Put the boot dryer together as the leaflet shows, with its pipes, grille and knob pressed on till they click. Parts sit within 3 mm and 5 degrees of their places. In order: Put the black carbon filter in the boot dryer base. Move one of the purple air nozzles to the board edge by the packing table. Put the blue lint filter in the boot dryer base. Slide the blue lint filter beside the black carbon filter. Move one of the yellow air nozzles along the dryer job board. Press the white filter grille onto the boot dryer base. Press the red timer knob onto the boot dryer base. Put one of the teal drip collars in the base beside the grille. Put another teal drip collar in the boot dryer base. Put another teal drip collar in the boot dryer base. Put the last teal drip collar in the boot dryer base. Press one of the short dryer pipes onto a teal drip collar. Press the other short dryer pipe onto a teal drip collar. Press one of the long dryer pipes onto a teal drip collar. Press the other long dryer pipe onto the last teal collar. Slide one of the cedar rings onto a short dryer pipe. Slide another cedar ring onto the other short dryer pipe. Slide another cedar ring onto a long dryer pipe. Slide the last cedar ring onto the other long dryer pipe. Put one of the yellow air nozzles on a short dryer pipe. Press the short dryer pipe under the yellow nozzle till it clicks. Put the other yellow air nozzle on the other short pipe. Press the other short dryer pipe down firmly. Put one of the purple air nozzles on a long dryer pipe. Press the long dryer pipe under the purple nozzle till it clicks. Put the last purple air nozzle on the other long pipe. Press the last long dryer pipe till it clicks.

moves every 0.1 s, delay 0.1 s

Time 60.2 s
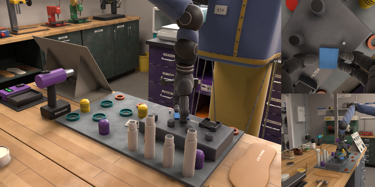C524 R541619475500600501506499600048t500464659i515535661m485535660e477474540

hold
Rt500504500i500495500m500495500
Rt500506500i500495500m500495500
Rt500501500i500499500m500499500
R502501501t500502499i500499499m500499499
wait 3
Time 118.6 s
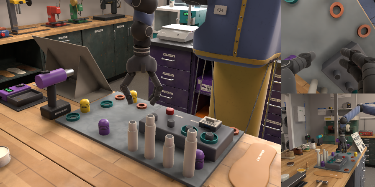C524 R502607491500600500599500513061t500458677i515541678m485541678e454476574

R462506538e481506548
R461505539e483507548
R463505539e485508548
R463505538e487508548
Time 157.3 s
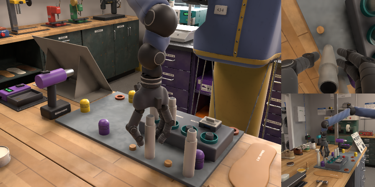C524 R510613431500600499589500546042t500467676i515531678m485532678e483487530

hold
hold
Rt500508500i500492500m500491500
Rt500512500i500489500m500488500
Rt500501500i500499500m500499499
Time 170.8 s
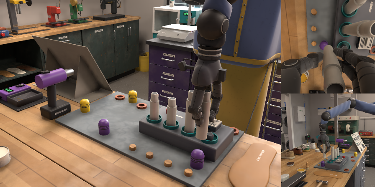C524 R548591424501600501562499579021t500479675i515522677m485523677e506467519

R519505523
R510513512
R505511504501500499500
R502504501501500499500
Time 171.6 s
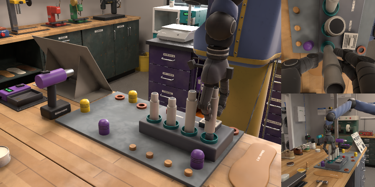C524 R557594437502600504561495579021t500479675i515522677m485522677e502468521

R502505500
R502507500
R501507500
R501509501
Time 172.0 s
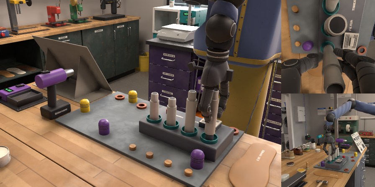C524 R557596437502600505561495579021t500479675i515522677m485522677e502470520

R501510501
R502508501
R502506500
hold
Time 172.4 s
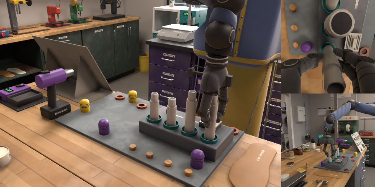C524 R557600437502600505561495579021t500479675i515522677m485522677e502472520

R501500501
hold
hold
R501503500e501502499
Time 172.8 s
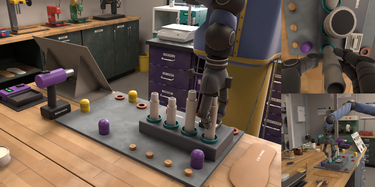C524 R557601437502600504561495579021t500479675i515522677m485522677e502473519

R501506500e501504498
R502508501500500500500e501507497
R502509501
R501509501t500527487i500479492
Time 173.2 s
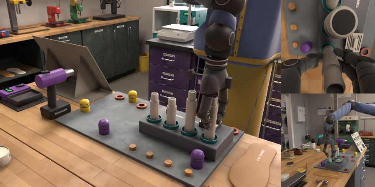C524 R557601436503600504561495579021t500479675i515522677m485522677e502473519

hold
hold
R501504502
R501499502
R501497502
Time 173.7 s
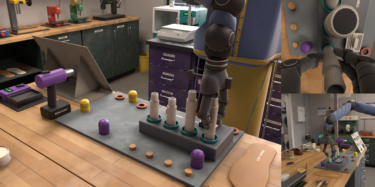C524 R557601436503600504561495579021t500479675i515522677m485523677e502473519

R501496502
hold
R501496501
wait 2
Rt500514495i500489497m500488497
Rt500501500i500499500m500499500
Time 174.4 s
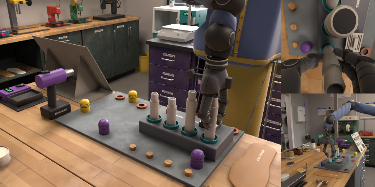C524 R557601436503600504561495579021t500479675i515522677m485523677e502472520

R501496501t500499500i500501500m500501500
Rt500498499i500502499m500502499
Rt500497499i500504499m500503499
Rt500494500i500507500m500506500
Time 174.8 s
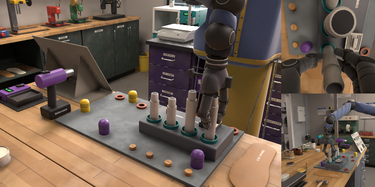C524 R557600437502600504561495579026t500476676i515524677m485525678e502472520

Rt500493501m500507500
Rm500505501
Rt500497501i500502501
Ri500502501
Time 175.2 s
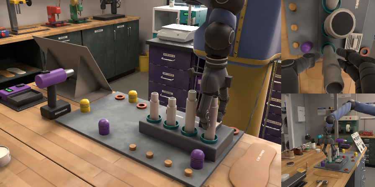C524 R557600437503600504561495579039t500469676i515530677m485531678e502472520

R502494501
R502486501t500499500m500499500
R501477500
R501469500
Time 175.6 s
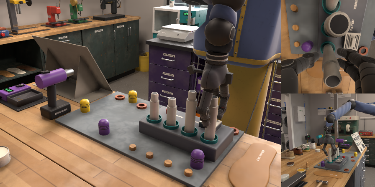C524 R557597437503600504561495579042t500467677i515531678m485532678e502470520

R502467500
R502474500
R502484500e504492501
Re503496500
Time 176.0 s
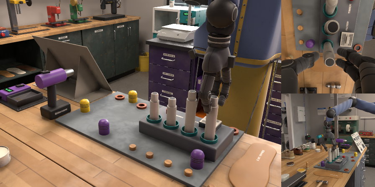C524 R557585437503600504561495579042t500467677i515531678m485531678e502464523

hold
hold
hold
Rt500497501i500503501m500503501
Rt500483505i500517504m500517504
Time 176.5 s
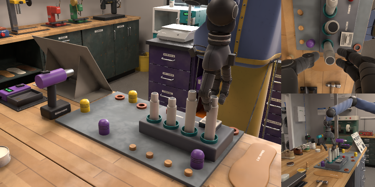C524 R557584436503600504561495579042t500467677i515531678m485531678e503462523

Rt500467505i500535504m500535504
Rt500453501i500550500m500550500
Rt500461497i500537497m500537497
Ri500525495m500525495
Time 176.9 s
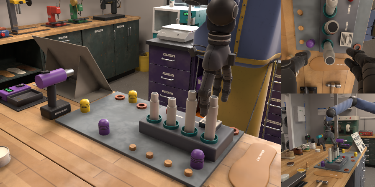C524 R557584437503600504561495579092t500443682i515557683m485557683e503462523

Rt500487495
hold
Rt500496498
R499498507500501500500t500508500i500492500m500492500
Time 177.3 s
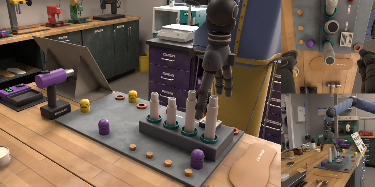C524 R557584437503600504561495579152t500408677i515590679m485590679e503462523

R495496518500503500500t500513501i500488500m500488500
R490494532500506500500t500512500i500490499m500490499
R486493544499508500500t500509499i500490499m500491499
R485493551499508500500t500506499i500490499m500490499e464494534
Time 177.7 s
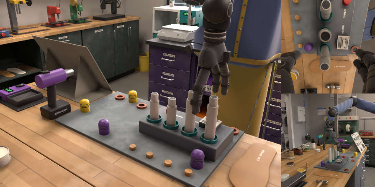C524 R555583444503600504565495576137t500420677i515579679m485579679e496461529

R484492552500508501500t500506500i500488500m500489500
R485492551501509501500t500506500i500488500m500488500
R485493551501509500500t500507500i500487500m500488500
R485493550500508500500t500508500i500488500m500488500e470497539
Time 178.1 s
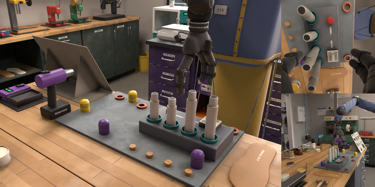C524 R548581463502600502573498568118t500427677i515567678m485568678e481458545

R484492551500508500500t500508500i500488500m500488500e472495541
R484493551501509500500t500509500i500488498m500488500e473498541
R484496552501509500500t500509500i500488493m500488494e474502541
R486505550501508501500t500509500i500488488m500488489e474507538
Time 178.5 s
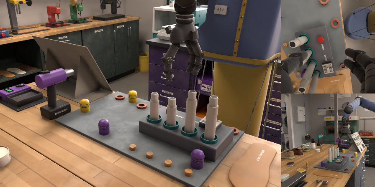C524 R540578488502600500582498557090t500438677i515550677m485551678e468456563

R487517545501507501500t500510500i500489485m500488483e477513530
R489532536501506500500t500510499i500496493m500496493e480522520
R494543523501504500500t500512491i500498494m500497493e484531505
R498550512501502500500t500512486e489535493
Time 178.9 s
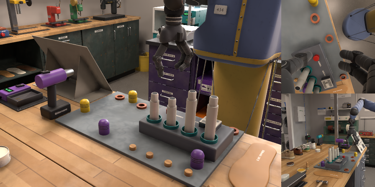C524 R534585507501600500588499548063t500450676i515535663m485536663e459461576

R500552505t500510486i500500499m500500499e492537487
R501552502t500509497i500496498m500496498e494539485
R502552501t500497504i500499500m500500499e495539486
R501546501t500499499m500500499
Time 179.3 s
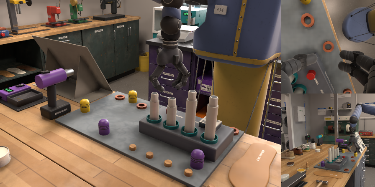C524 R533608510502600501589498546048t500464662i515534660m485535661e456476571

R501535501t500502496i500499500m500499500
R502521501t500501494i500501500m500501500
R502508501499500501500t500500497
Rt500499498
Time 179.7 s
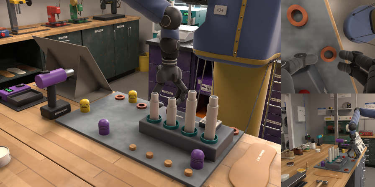C524 R533624511502600501589498546046t500465661i515533660m485533660e454489566

hold
R501499499
R501503499
R501511500
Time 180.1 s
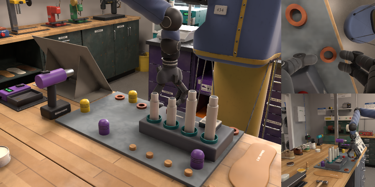C524 R533625511501600500589499546048t500464659i515534660m485535660e455489566

R501514500
R501513500
R502509500
hold
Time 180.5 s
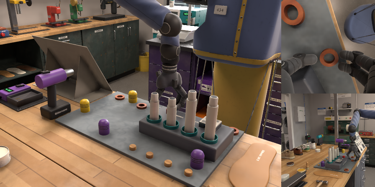C524 R533630510501600500589499546048t500464659i515534660m485535660e454493565

hold
hold
hold
R501500501t500508500i500492500m500492500
R501501501t500512500i500488500m500488500
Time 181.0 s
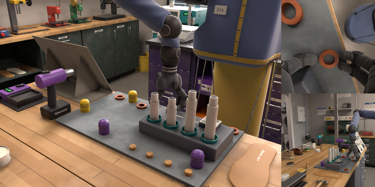C524 R533631510501600500589499546048t500464659i515534660m485535660e454494564

Ri500490500e500500501
Rt500499500i500499500m500501500
Rt500506496i500495497m500496497
Rt500513493i500489495m500490495
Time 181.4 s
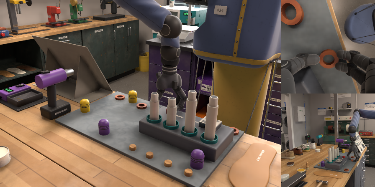C524 R533631510501600500589499546036t500470659i515528661m485528661e455493564

Rt500519491i500485493m500485493
Rm500486494
R501498500t500519492i500484494m500484494
R502486500
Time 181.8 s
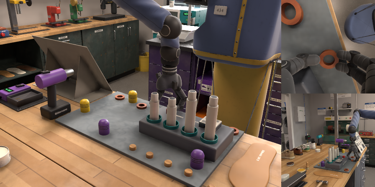C524 R533632510501600500589499546035t500471658i515528659m485528659e455494564

R501472499
R500457496e501469511
R498449492
R495447483
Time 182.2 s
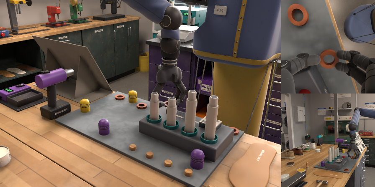C524 R532621510501600500589499546034t500471658i515528660m485528660e455486567

R491452475
R486458466e507474503
R484464460e510477497
R483470456e511484491
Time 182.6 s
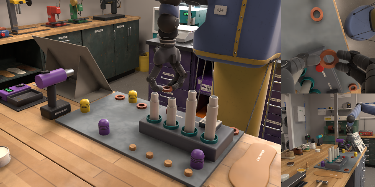C524 R528600500501600500589499546034t500471658i515528660m485528660e457472570

R482474454500501501500e511489488
R481475453e512490485
R482480456e512493484
R487495468
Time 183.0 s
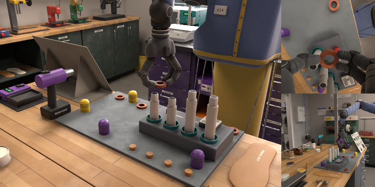C524 R519588480501600501589499545034t500471658i515528660m485528660e463465565

R493510482
R498511492
hold
hold
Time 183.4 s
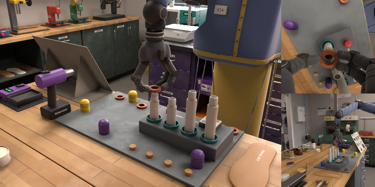C524 R515590470501600501589499545034t500471658i515528660m485528660e465467560

R502498501
hold
hold
hold
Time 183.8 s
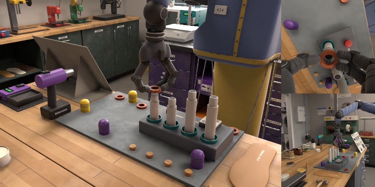C524 R515590470501600500589499545034t500471658i515528660m485528660e465467560

R502499499
R502499500
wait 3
R501502500
R501505500499499500500
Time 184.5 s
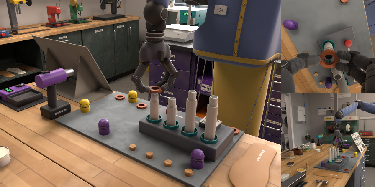C524 R515590470501600500589499545034t500471658i515528660m485528660e465467560

R502507500
R502507501
R502509501
R501509500
